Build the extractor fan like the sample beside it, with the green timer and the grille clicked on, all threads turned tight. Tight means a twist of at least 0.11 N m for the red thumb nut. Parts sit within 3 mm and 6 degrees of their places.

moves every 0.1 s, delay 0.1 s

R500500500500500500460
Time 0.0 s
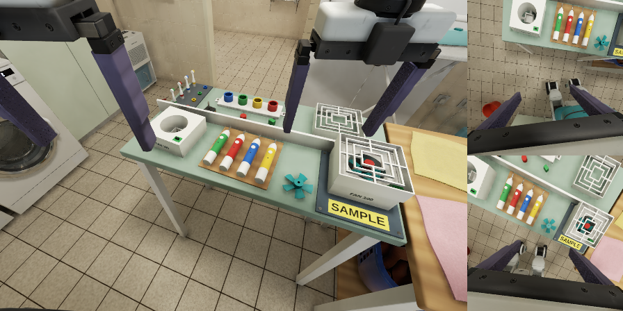C549 R539559311500600500600500492128e602503271 L453547292500600500600500493128e385493263

R501507502500500500460
R502517505500500500460
R504529509
R505539512500500500460
R506547513500500500460
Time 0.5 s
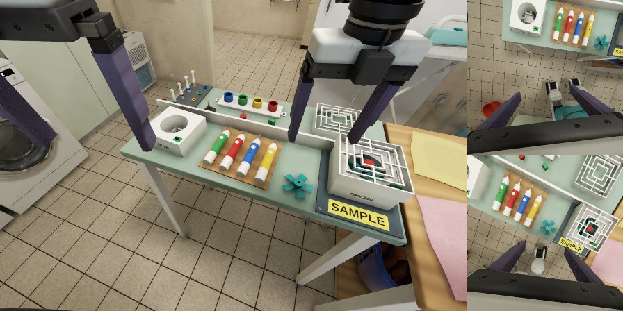C549 R540568314500600500600500492092e603507272 L453547292500600500600500493128e385492263

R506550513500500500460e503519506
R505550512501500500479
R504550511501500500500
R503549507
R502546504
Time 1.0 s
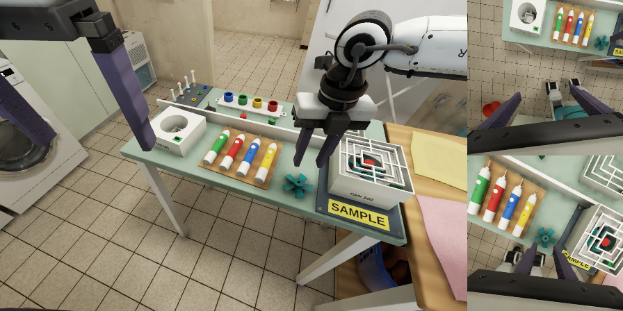C549 R543596320500600500600500492042e604518277 L453547292500600500600500493128e385492263

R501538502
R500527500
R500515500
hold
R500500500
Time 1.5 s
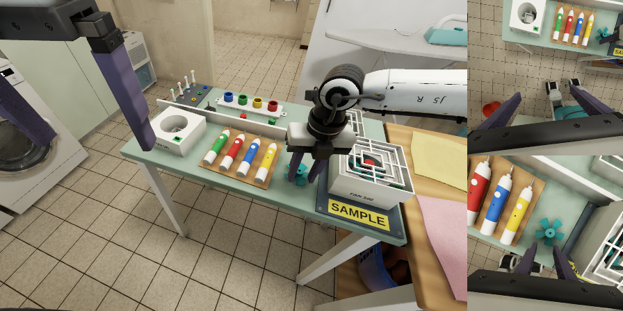C549 R543611321500600500600500492042e603527279 L453547292500600500600500493128e385492263

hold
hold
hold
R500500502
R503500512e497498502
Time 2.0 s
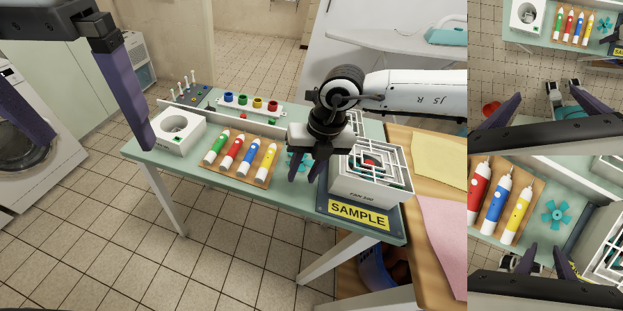C549 R543611321500600500600500492042e603527279 L453547292500600500600500493128e385492263

R506500523e493499505
R510499534e489502508
R511499539
R509500534
R506500524
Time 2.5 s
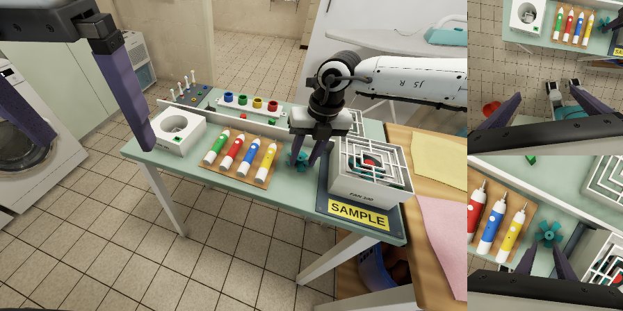C549 R548611336500600499600500492042e599528282 L453547292500600500600500493128e385493263

R503499512
hold
hold
R502506504
R502511506
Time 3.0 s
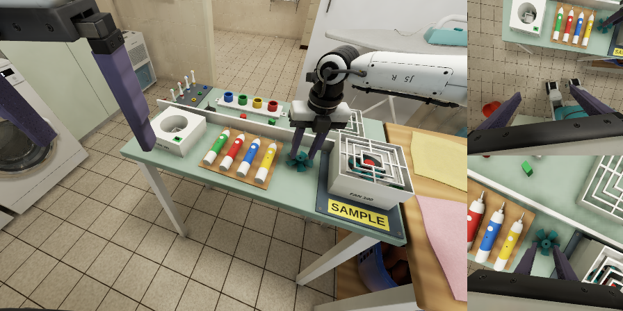C549 R549611341500600500600500493042e596529284 L453547292500600500600500493128e385493263

R501513504
R500511502
R500507500
hold
hold
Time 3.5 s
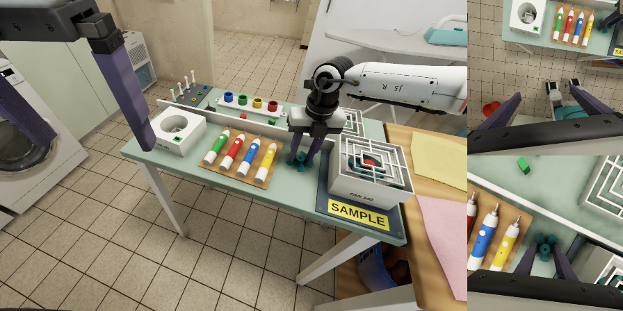C549 R550617343500600500600500492042e595532285 L453547292500600500600500493128e385493263

hold
R500500500500500500460
R500500500500500500460
R500500500500500500460
hold
R500500500500500500475
hold
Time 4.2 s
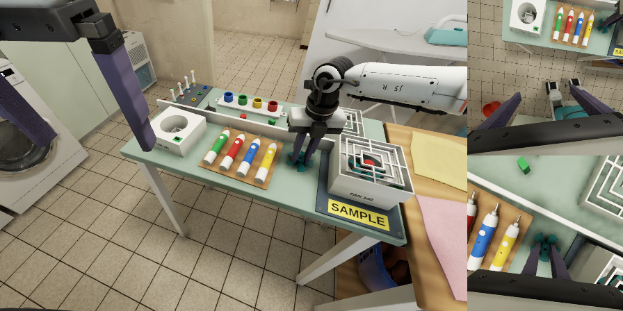C549 R550617343500600500600500492024e595532285 L453547292500600500600500493128e385493263

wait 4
R500490500
R500478500
R500466500
R500459500
R501454499
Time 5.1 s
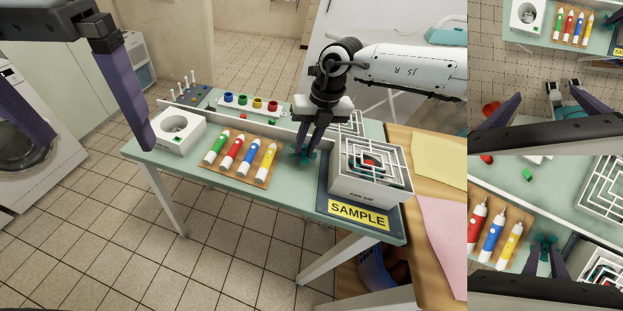C549 R550605343500600500600500492024e596528284 L453547292500600500600500493128e385493263

R503453496e503476493
R511457487e512477487
R519464476
R525476469
R528487464
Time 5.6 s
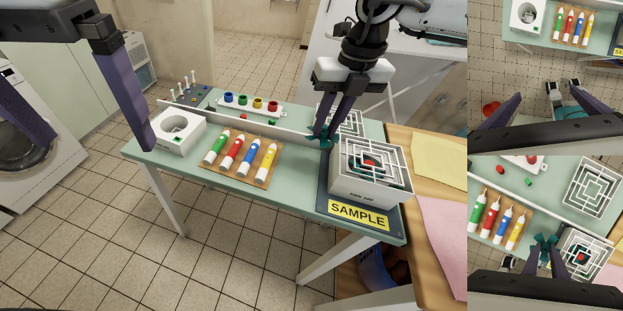C549 R556583335500600501600500492024e601517278 L453547292500600500600500493128e385493263

R530494462
R531498462
R529501464
R525501467
R519501476
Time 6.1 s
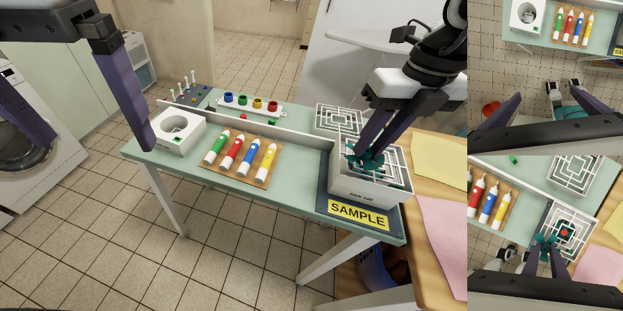C549 R571581315500600501600500492024e619518260 L453547292500600500600500493128e385493263

R513501484
R507500492
Re501496496
R500500500
hold
